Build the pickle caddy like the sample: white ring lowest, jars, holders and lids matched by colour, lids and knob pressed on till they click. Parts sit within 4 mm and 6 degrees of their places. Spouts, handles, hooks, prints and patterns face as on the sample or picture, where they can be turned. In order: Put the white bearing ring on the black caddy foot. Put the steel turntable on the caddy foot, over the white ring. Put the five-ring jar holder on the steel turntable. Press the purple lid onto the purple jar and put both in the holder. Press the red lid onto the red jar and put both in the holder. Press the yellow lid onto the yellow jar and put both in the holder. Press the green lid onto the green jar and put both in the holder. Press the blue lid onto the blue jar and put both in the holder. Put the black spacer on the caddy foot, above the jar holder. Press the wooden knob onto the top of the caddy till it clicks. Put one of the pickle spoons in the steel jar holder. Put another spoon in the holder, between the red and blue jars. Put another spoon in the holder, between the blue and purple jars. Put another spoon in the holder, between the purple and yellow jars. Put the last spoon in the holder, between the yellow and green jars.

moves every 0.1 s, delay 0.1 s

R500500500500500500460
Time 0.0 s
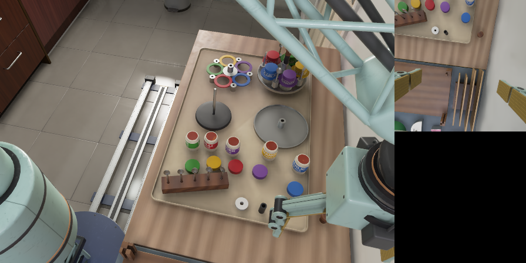C555 R563644293500600500597500477176e468494314

R500495500500500500460
R500489500500500500460
R500476500500500500460
R499463500500500500460
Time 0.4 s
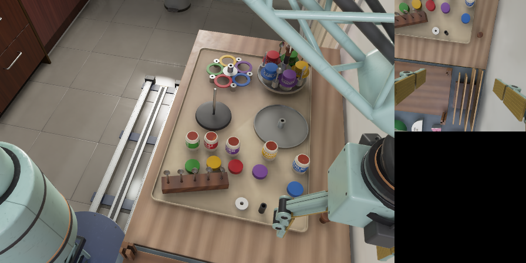C555 R563641293500600500597500477155e467493315

R493460503500501500460
R485468507500501500460
R476488513500502501460
R469507519500504501460
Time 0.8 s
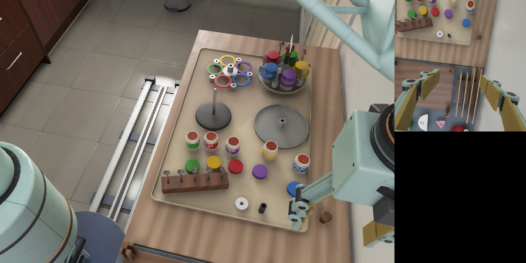C555 R561627294501600500597499476104e458487317

R468526524500507501460
R470536526500509501469
R474543527501509501500
R478546528501509501500
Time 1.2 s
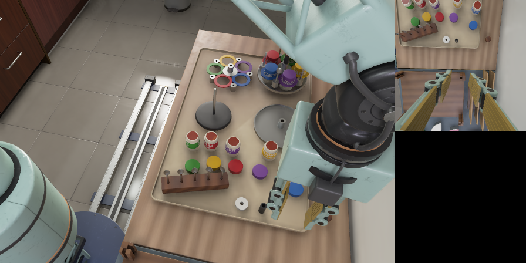C555 R547638305501600499594499466044e452483321

R481546529501510501500
R485547530501510501500
R487547530501510500500
R489547532501510500500
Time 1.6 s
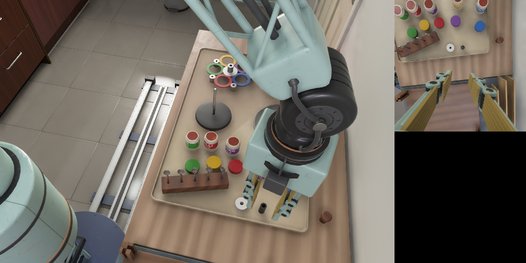C555 R540655316500600499589500454044e458486326

R492546533501510500500
R494545534501509500500
R497544532501507500500
R500542530501504499500
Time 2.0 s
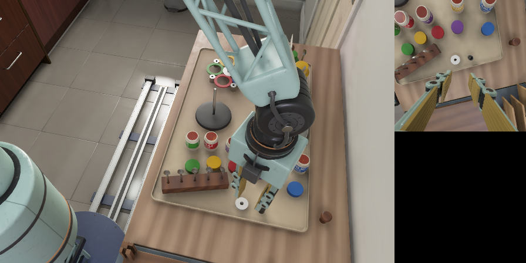C555 R536678331499600499580500440044e470493332

R501535522501502499500
R501525511
R501512503
R500505500
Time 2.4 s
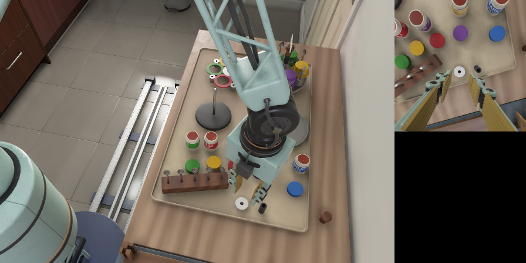C555 R536691339500600499579500438044e480502338

R500500500
hold
hold
hold
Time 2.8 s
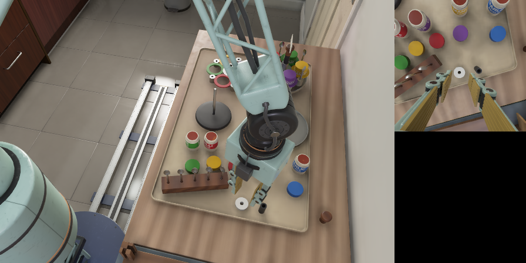C555 R536691339500600500579500438044e481502338

R500507500
R499516500
R498528501
R498534501
R499530500
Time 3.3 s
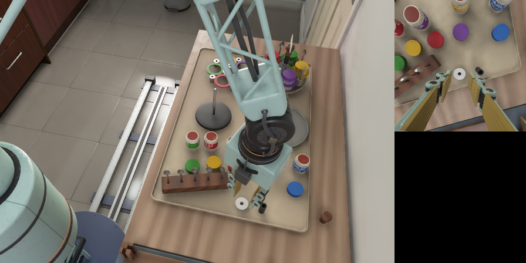C555 R536698339500600500579500438044e485506338

R499520500
R499508500
hold
hold
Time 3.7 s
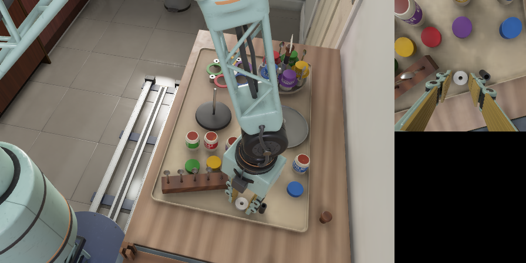C555 R536707339500600500579500438044e492513338

R500499500500500500482
hold
hold
hold
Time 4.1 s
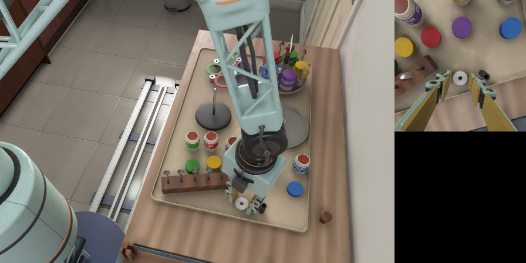C555 R536707339500600500579500438044e491513338

hold
hold
hold
hold
R500494500
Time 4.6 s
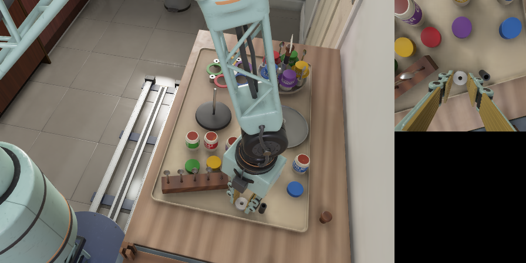C555 R536707339500600500579500438035e491513338

R500486500
R500474500
R501467503
R502467513
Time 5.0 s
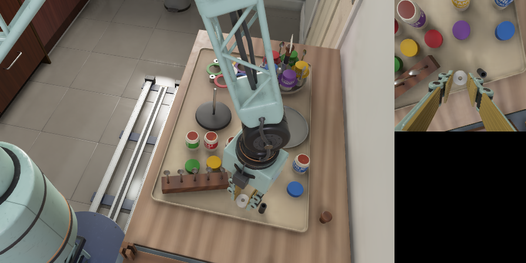C555 R536699339501600500579500438035e487509338

R505474526
R506480539
R506480548
R502480552
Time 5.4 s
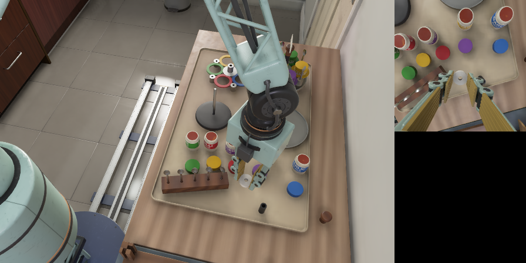C555 R538688351500600499579500438035e480502344

R500481552
R496481552
R493481552
R491481552
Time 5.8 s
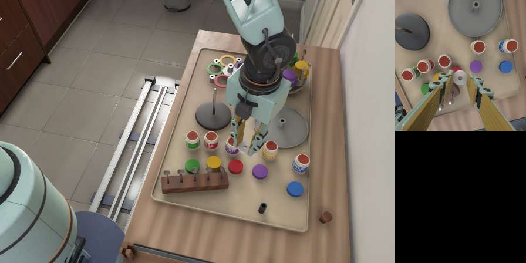C555 R537680373500600498579499438035e473498358

R489482551
R485483550
R482484550
R479486549
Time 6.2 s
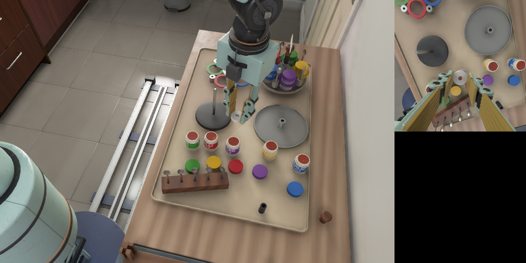C555 R532672395501600498579498438035e465494369

R476489548
R475493545
R476498539
R481503526
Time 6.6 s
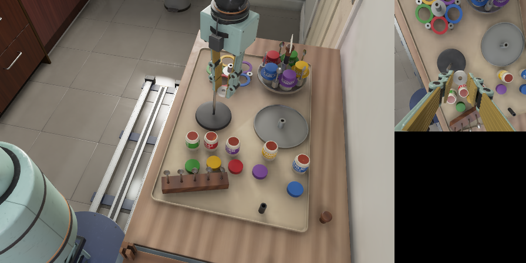C555 R522668414501600498579498438035e457491379

R488507514
R495506505
hold
hold
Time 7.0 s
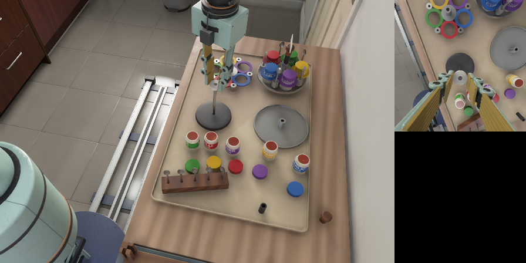C555 R518669420500600500579499438035e455492384

hold
R500505500
R500510500
R500514500
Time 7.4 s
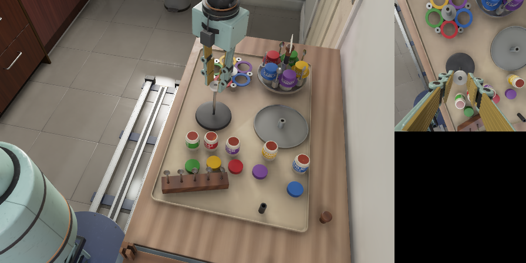C555 R518671420500600500579500438035e455492383

R500517500
R500526500
R500535500
R500541500
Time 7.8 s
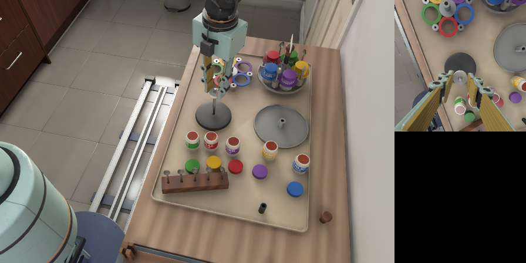C555 R518680420500600500579500438035e460496386

R500542500
R500541500
R500535500
R500525500
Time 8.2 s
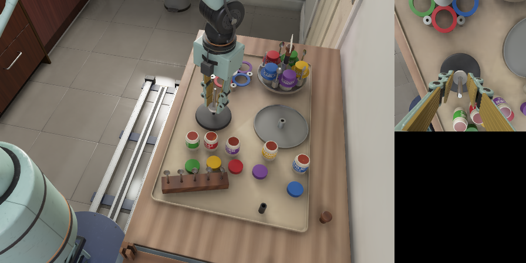C555 R518697420499600500579500438035e470507392

R500515500
R499506500
R500502500
hold
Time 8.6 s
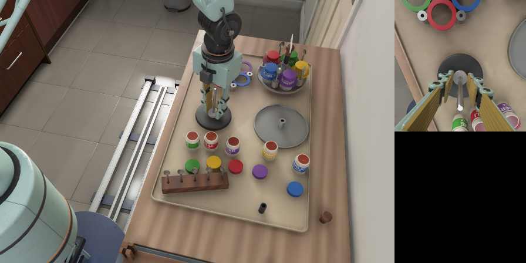C555 R518703420500600500579500438035e474512395

hold
R500500500500500500510
hold
hold
hold
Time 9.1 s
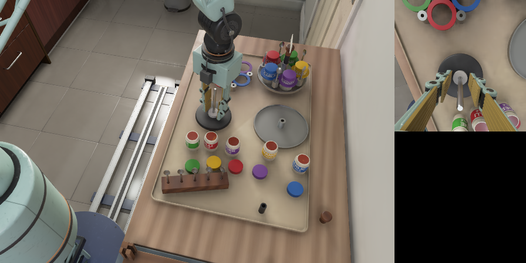C555 R518703420500600500579500438045e475512395

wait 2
R500497500
R500491500
R500480500
R500467500
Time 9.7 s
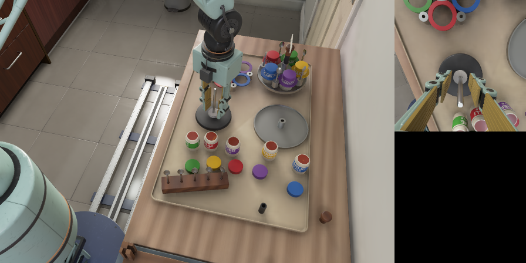C555 R518701420500600500579500438045e474510394

R500455500500500500487
R500449500
R500449500
R501453500
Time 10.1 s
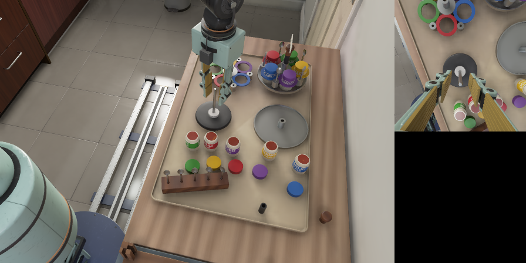C555 R518682420501600501579500438045e463499388

R506463499
R516476497499501501500
R529491495500503501500
R541504492500505501500
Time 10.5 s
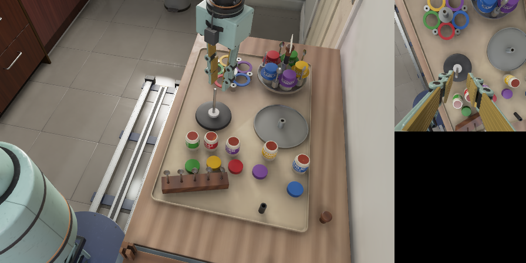C555 R522667419500600500578500437032e456492382

R549514490500506500500
R550520490500507500500
R549524491500508499500
R549526491500509498500
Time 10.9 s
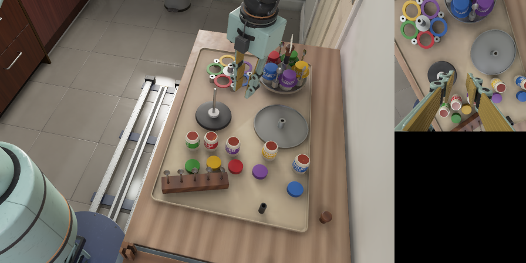C555 R539672416498600500573501432032e468500381

R549527490500509498500
R548526490500508498500
R547525490500507497500
R543524492500505497500
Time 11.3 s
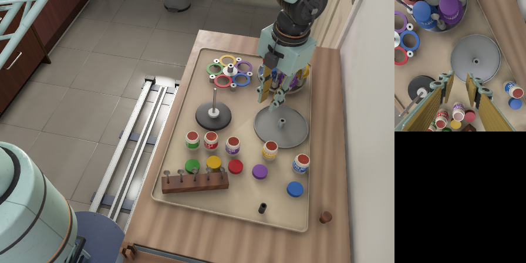C555 R562684411498600500563502422032e484514380

R533521493500503498500
R521517496
R510511498
hold
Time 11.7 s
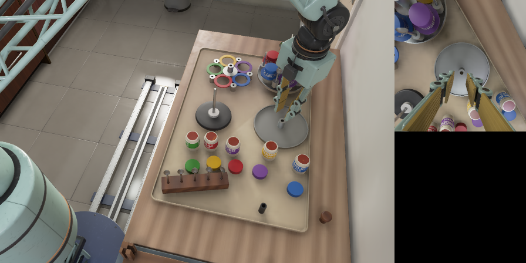C555 R574691409498600500560502420032e494525379

hold
R500500500
hold
R500504500
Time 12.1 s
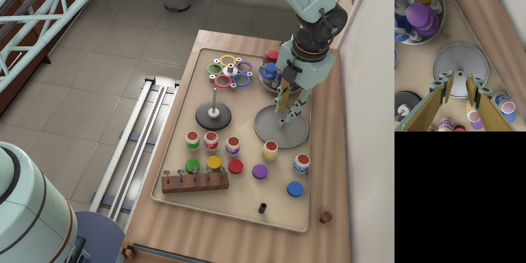C555 R574692409499600500560501420032e495525379

R500509500
R500518500
R500527500
R500528500
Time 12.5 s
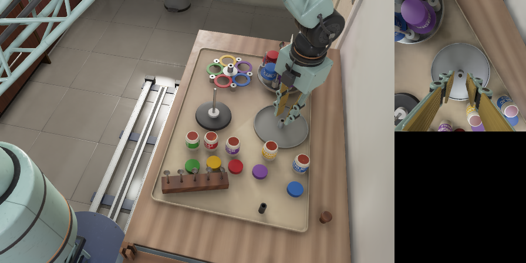C555 R574697409499600500560501420032e496528380

R501522500
R500511500500500499500
hold
hold
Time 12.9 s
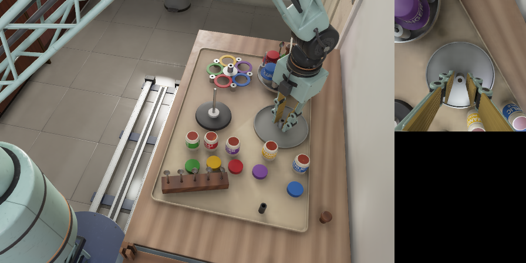C555 R574705409499600500560500420032e500533381

hold
R501501500500500500478
hold
R500500500
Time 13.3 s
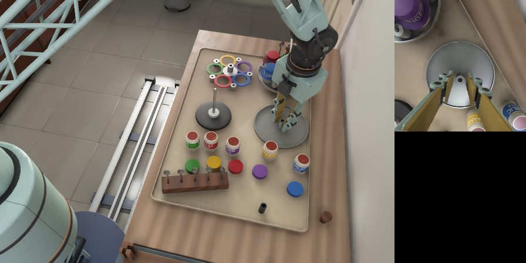C555 R574705409500600500560500420032e500533382

hold
hold
hold
hold
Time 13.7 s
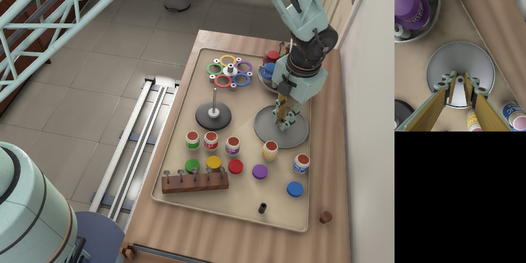C555 R574705409500600500560500420020e500533382

hold
R500493500
R500484500
R497469501
R491458502
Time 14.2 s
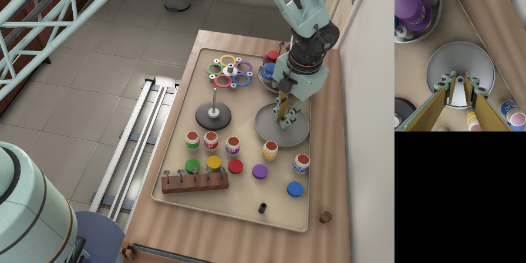C555 R574701409500600500560500420020e499531381

R480453504
R468455506
R460461508
R455464509
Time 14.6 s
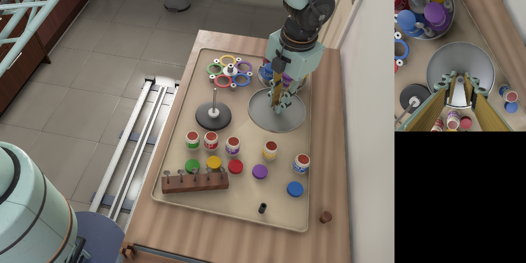C555 R564683411501600501560500420020e487517380

R454466509
R453467509
R452469509
R450472509
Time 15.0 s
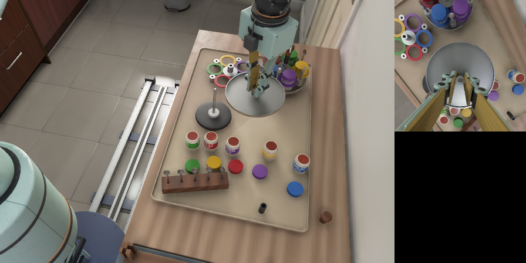C555 R545669414502600500560499420020e471502380

R449478509
R450486509
R458500508
R468512507
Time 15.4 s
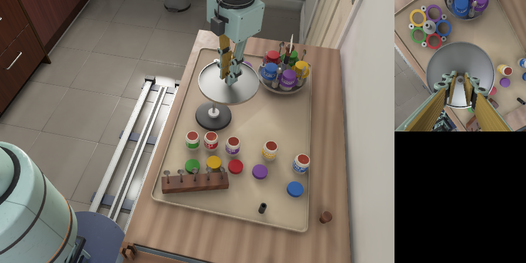C555 R525661418502600500560499420020e455490379

R482518504
R492516502
R498509500
hold
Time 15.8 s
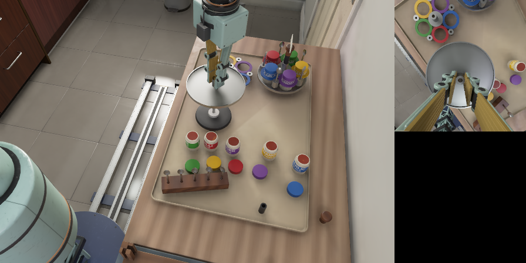C555 R518668420500600500560500420020e453491383

hold
hold
R500503500
R500508500
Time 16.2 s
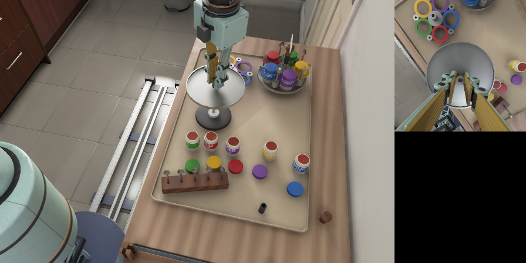C555 R518668420500600500560500420020e454491383

R500512500
R500514500
R500522500
R500530500
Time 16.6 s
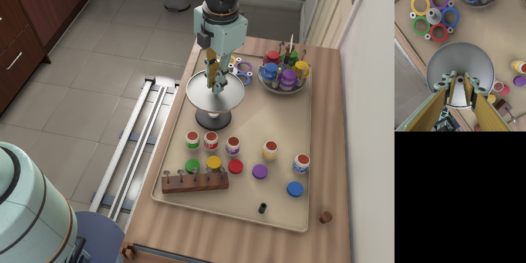C555 R518673420500600500560500420020e457494384

R500537500
R500538500
R500537500
R500533500
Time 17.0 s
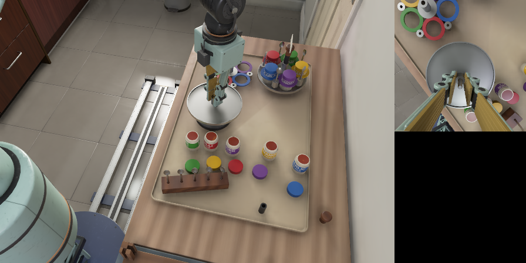C555 R518688420500600500560500420020e466502389

R500522500
R500512500
R499504500
hold
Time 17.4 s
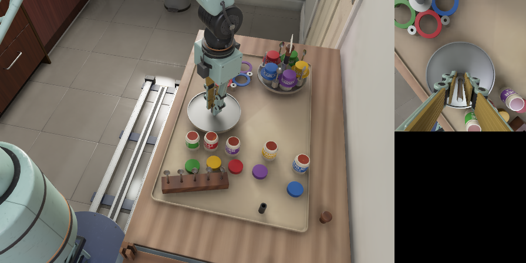C555 R518699420500600500560500420020e472509393

hold
R500500500500500500510
hold
hold
hold
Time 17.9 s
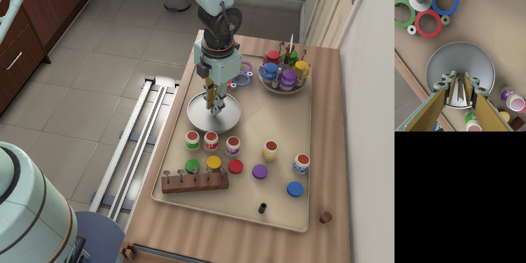C555 R518699420500600500560500420025e472509393

hold
hold
R500497500
R500491500
R500479500
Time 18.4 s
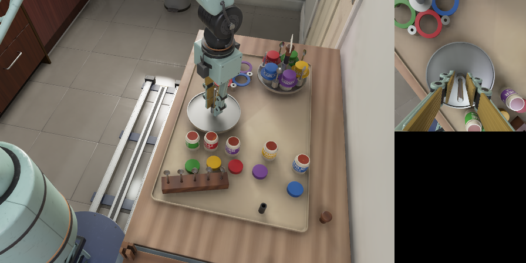C555 R518698420500600500560500420030e472509393

R500465500
R500454500500500500503
R500447501
R502449507
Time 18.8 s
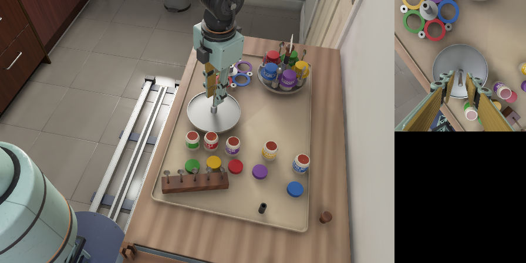C555 R518683420501600500560500420030e464500389

R505454516
R510466528
R514480540
R516495549
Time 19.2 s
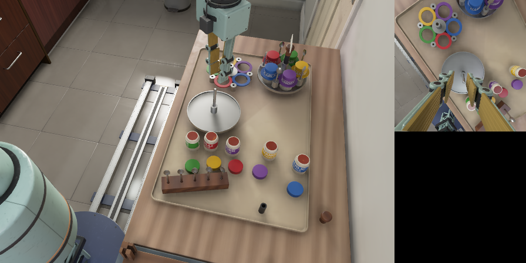C555 R521665428501600500560500420033e454492385

R518507553
R518515552
R517521551
R516526548
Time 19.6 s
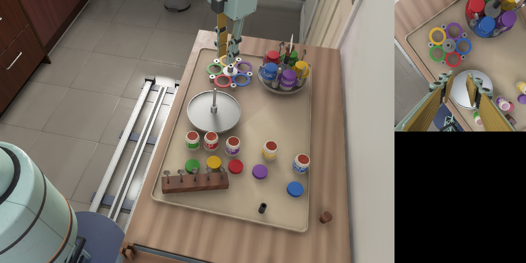C555 R528668449499600498560499420033e459500398

R515530546
R513535539
R510540529
R506538518
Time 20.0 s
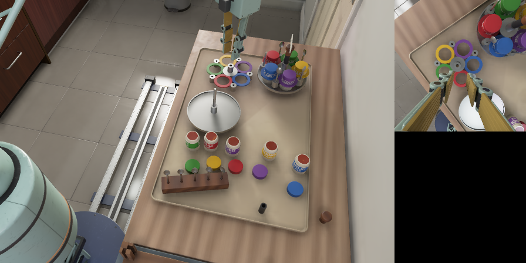C555 R533678465499600498560499420033e466515411

R503528508
R501515502
R500506500
hold
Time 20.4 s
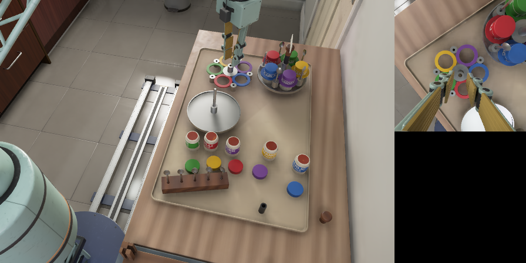C555 R535690470500600499560500420033e471523417

hold
hold
R500506500
R500511500
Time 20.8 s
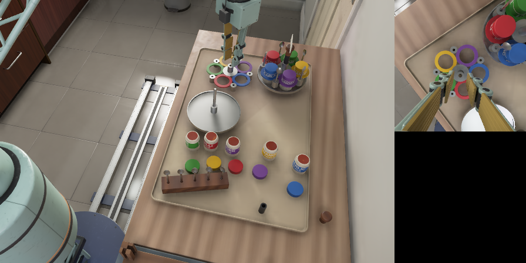C555 R535690470500600500560500420033e471522417

R501519500
R501522500
R500519500
R499513500
